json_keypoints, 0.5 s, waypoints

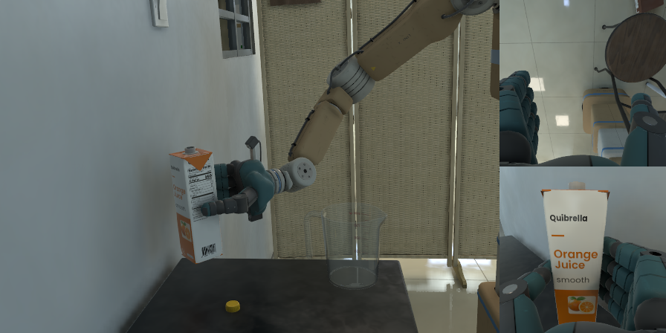R 329 -845 174, 71 -70 -1, -70 -71 0, 62, tips 0 -53 180, 43 34 183, 14 34 183, -14 34 183, -43 34 183. L 653 241 191, 0 0 -100, 0 -100 0, 156, tips 0 97 180, 43 -93 183, 14 -93 183, -14 -93 183, -43 -93 183. Camera 1236 -543 476, -95 -20 -24, -18 98 -7
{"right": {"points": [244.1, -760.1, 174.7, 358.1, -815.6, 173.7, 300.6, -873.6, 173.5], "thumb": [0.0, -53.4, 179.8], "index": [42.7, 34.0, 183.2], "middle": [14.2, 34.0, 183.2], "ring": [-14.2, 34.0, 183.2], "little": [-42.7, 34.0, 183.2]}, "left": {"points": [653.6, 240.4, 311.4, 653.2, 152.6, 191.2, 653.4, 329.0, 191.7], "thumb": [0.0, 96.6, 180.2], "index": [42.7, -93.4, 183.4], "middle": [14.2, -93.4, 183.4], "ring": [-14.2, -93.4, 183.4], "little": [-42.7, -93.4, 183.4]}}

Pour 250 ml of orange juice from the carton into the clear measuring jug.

{"right": {"points": [201.7, -714.1, 221.0, 314.8, -765.6, 213.4, 273.1, -816.0, 227.1], "thumb": [0.0, -36.4, 178.0], "index": [42.7, 26.7, 181.5], "middle": [14.2, 26.7, 181.5], "ring": [-14.2, 26.7, 181.5], "little": [-42.7, 26.7, 181.5]}, "left": {"points": [652.8, 241.3, 311.8, 652.4, 153.5, 191.5, 652.6, 329.9, 192.1]}}
